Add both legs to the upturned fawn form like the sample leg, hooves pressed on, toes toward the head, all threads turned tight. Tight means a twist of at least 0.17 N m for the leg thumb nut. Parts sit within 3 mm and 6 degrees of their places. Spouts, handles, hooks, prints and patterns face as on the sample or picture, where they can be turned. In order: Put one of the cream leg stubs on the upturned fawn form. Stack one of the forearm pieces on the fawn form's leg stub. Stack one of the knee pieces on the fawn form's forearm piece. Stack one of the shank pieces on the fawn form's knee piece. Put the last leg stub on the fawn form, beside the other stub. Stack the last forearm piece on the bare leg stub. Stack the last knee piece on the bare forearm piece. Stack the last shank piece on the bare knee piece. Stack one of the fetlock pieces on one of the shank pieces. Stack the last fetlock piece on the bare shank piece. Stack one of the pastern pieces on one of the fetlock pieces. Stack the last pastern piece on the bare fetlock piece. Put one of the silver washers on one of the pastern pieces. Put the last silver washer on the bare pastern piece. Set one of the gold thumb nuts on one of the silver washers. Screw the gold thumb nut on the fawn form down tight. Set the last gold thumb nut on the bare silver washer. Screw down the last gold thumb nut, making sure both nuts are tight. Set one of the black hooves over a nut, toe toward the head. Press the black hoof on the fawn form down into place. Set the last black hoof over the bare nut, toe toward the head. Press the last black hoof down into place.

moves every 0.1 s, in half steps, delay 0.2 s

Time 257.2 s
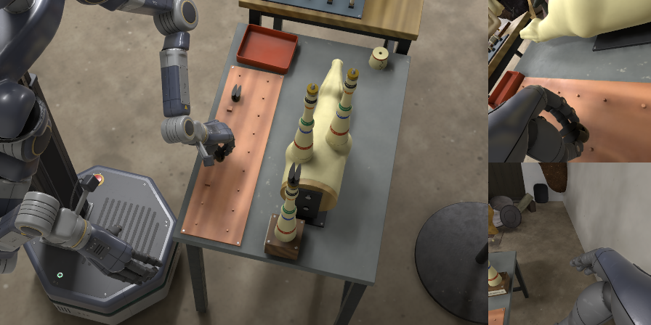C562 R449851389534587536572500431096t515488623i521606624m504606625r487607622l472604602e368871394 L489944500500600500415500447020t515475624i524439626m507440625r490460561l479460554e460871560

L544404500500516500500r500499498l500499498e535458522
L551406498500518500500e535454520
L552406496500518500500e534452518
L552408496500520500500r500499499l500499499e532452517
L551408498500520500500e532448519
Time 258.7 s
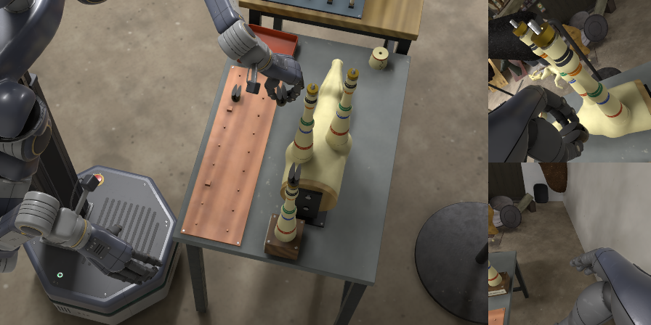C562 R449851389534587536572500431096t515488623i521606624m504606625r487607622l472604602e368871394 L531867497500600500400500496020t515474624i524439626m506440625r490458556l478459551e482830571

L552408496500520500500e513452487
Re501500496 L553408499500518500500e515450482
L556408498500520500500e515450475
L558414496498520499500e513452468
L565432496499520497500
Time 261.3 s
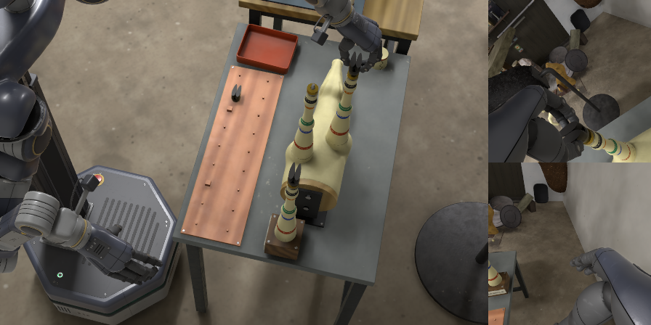C562 R449851389534587536572500431096t515488623i521606624m504606625r487607622l472604602e368871394 L568835495500600499403501526020t515475624i524439626m506440625r490457556l478459551e490811554

hold
hold
L497500503
Lt502484496m500505498
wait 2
Lt501492498i499505498m500502499
Lt501500500i500501500m499500500
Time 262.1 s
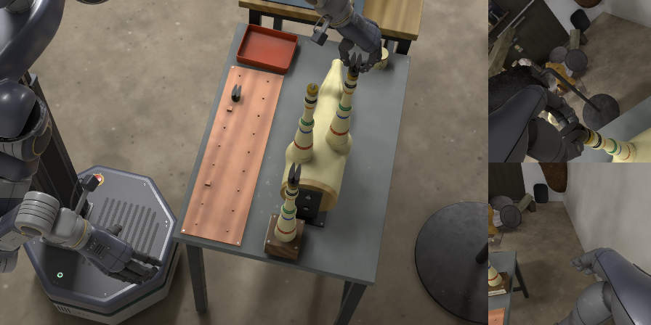C562 R449851389534587536572500431096t515488623i521606624m504606625r487607622l472604602e368871394 L567835495500600499403501526020t515475624i524439626m506440625r490457556l478459551e490811555

Lt500502500i500499500m500499500
Lt500503500i500497500m500497500
Lt500503500i500496500m500496500
Lt500506500i500490500m500490500r500501502l500501502
Lt500503500i500492500r500503503l501503503
Lt500499500r500502506l501502505
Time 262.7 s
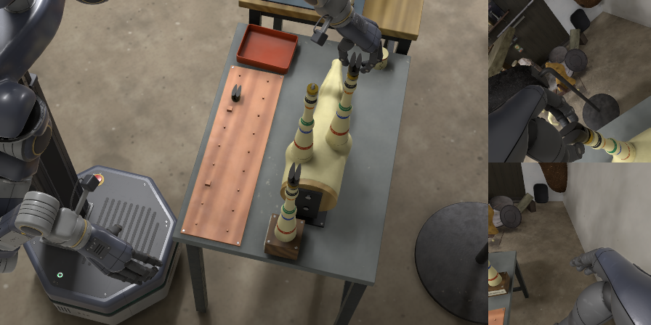C562 R449851389534587536572500431096t515488623i521606624m504606625r487607622l472604602e368871394 L567835495500600499403501526030t515479625i524433626m506434625r490457556l478459551e490811555

Lr500501504l500501503
Ll500500502
L497498501r500499504l500500502
hold
Lr500500502l501500502
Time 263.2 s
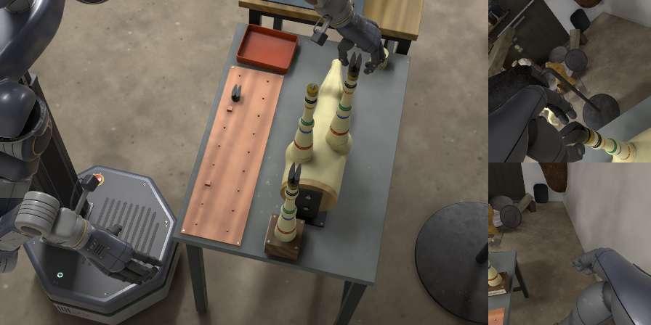C562 R449851389534587536572500431096t515488623i521606624m504606625r487607622l472604602e368871394 L567835495500600499403501526035t515478625i524428626m506428625r490460562l478461556e490811555

Lr500500502l501500502
Lr500501501
L495502496499498497500
L489510488497498490500l500500501e498510512
L486516478496496482500e497516522
L484520473495496477500
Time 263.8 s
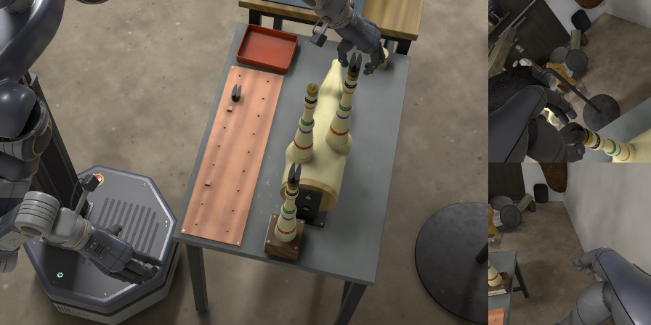C562 R449851389534587536572500431096t515488623i521606624m504606625r487607622l472604602e368871394 L567836493503600498403504525035t515478625i524428626m506428625r490460566l479461559e489812556

L485520476496496482500
L488516485498498489500
L494516494
L498516499499500497500
L497522501r500500501
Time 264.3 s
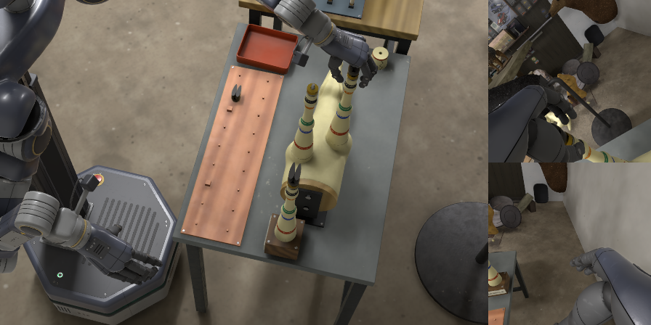C562 R449851389534587536572500431096t515488623i521606624m504606625r487607622l472604602e368871394 L565841488518598496404518522035t515478625i524428626m506428625r490460565l479461560e488817560

L497532501r500500502
L497540501
L497546501
L497548501
hold
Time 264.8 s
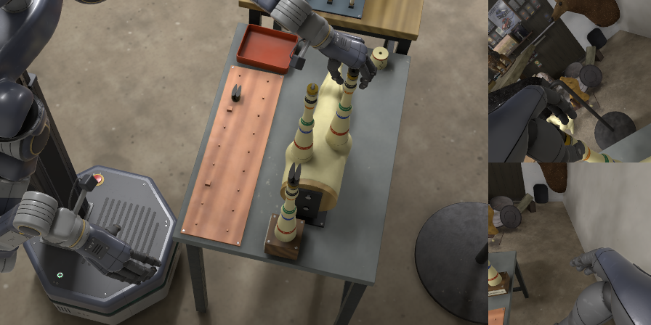C562 R448851389534587536572500431096t515488623i521606624m504606625r487607622l472604602e368871394 L565842488521598496405521523035t515478625i524428626m506428625r490458564l479461560e488819560

hold
L499522502t500504500i500496500m500496500
L499494502m500495500r500502503e500490500
L499452502r500503503e503466497
L494418506t500502500r500502503
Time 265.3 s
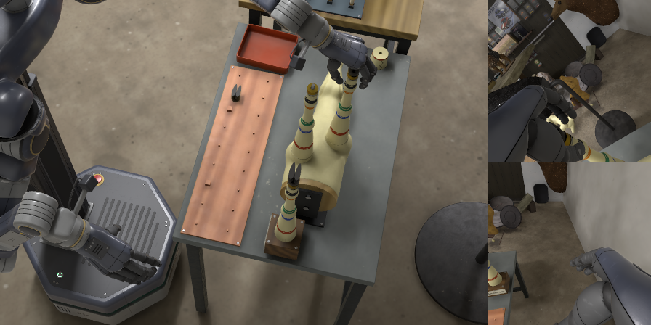C562 R449851389534587536572500431096t515488623i521606624m504606625r487607622l472604602e368871394 L565841488519598497404519523041t515481625i524425626m506425625r490459565l479461560e489818559

L466438520497500501500r500501500
L443486538499500502500r500499499
L435534548501500504500r500499499
L437560550r500499499e472538564
L435582554502500507500m500506500e465544566
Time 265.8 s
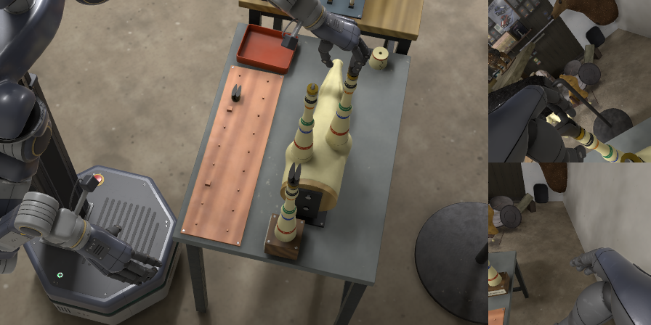C562 R449851389534587536572500431096t515488623i521606624m504606625r487607622l472604602e368871394 L555832493518598495404519523047t515483625i524424626m507418625r490460567l479461560e486815567

L433606562504498514500m497521500
L433622568m495539501
L436628569506496525500m491562506
L436622569m487585515e449550546
L438592557502496520500m493553504e446540541
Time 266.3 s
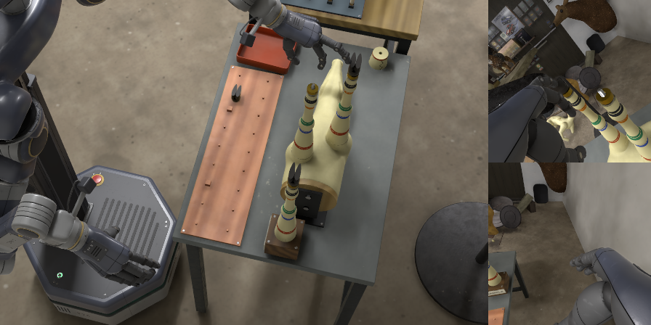C562 R448851389534587536572500431096t515488623i521606624m504606625r487607622l472604602e368871393 L537850506520598495405521525065t515483624i524424626m512382619r490460566l479461560e473830586

L433574549502498513500m499501500e440538539
L432572545504500508500m501487503e432542538
L438574547504500506500e425542536
L446578547502500507500m501494501e418542531
L454582550e413540526
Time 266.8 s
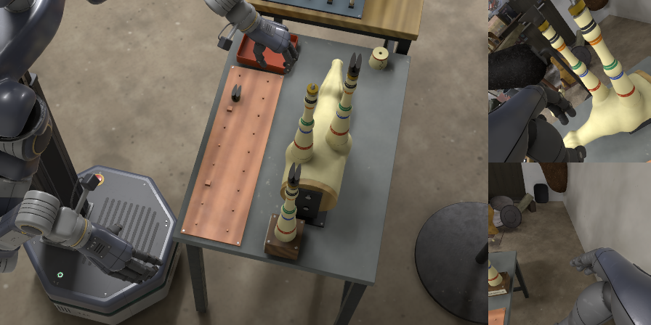C562 R449851389534587536572500431096t515488623i521606624m504606625r487607622l472604602e368871394 L520873521511599497404511524043t515483625i524424626m506426625r490460566l479461560e453842597

L456586550501500504500m500499500e411534520
L460586550501500504500e415526515
L465586547501502504500e420518511
L469590549503502505500e430514506
L473592548e440510503
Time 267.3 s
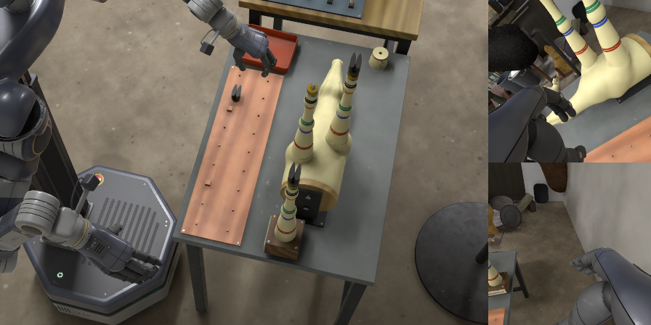C562 R449851390534587536572500431096t515488623i521606624m504606625r487607622l472604602e368871393 L510895533507600498403508524044t515483625i524424626m507424625r490460566l479461560e434850602

L478594547501500504500
L481594549501500504500
L481592549501500504500
L482592547501500504500
L484588541501500504500
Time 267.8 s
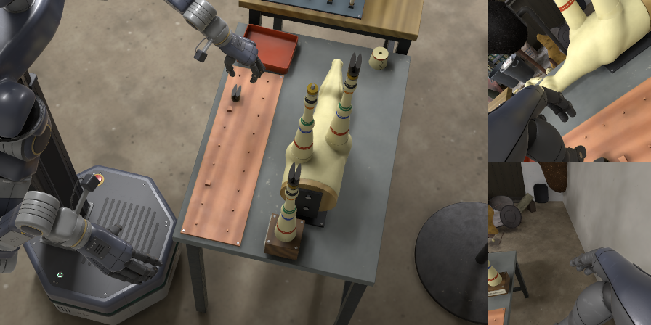C562 R449851390534587536572500431096t515488623i521606624m504606625r487607622l472604602e369871393 L503923547503600499403503525044t515483625i524424626m507424625r490460566l479461560e417853603

L484580535501500503500
L487566521
L492554506502502501500
L494536498
L497520497500500500500
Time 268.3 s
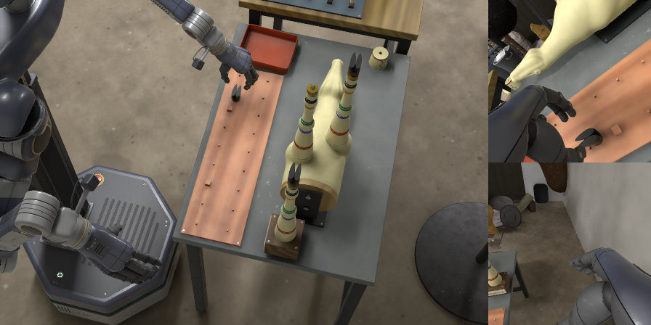C562 R449851390534587536572500431096t515488623i521606624m504606625r487607622l472604602e368871393 L499944554500600500403500526044t515483625i524424626m507424625r490460566l479461560e416857600

L499508497
hold
hold
hold
hold
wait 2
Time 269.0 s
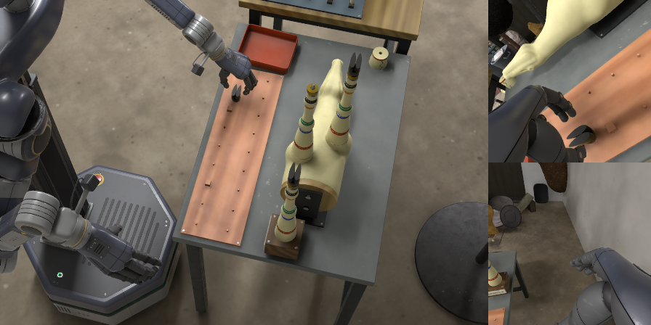C562 R449851390534587536572500431096t515488623i521606624m504606625r487607622l472604602e368871393 L499947554500600500403500526044t515483625i524424626m507424625r490460566l479461560e416859598

hold
L500512500t500494500i500506500m500505500
L500526500
L498532499i500506500
L497530501t500495500i500506500m500505500
L498520499t500496500i500506500
L497512501t500496500i500506500m500505500
